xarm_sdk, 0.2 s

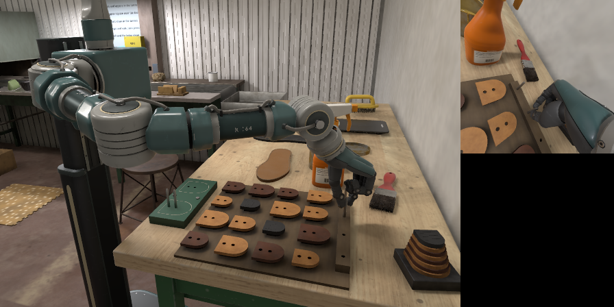R 709 -24 960, 1 -1 -100, 74 68 0, 0, tips 15 39 124, 16 58 125, 7 44 73, -10 40 65, -21 39 58. Camera 781 -703 1314, -42 84 -35, 90 44 -3
arm.set_servo_cartesian([709.2, -24.4, 960.3, 179.9, 0.6, 132.5])
arm.set_gripper_position(0)
arm.move_thumb(15.0, 38.7, 124.3)
arm.move_index(16.2, 57.6, 125.1)
arm.move_middle(6.6, 43.7, 72.7)
arm.move_ring(-9.6, 40.0, 64.7)
arm.move_little(-20.8, 39.1, 58.5)

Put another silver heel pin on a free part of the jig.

arm.set_servo_cartesian([708.2, -25.3, 974.7, 179.9, 0.5, 133.0])
arm.move_thumb(15.1, 39.6, 123.6)
arm.move_index(16.2, 56.9, 124.5)
arm.move_middle(6.5, 43.6, 72.5)
arm.move_ring(-9.7, 40.0, 64.5)
arm.move_little(-21.4, 39.1, 59.0)
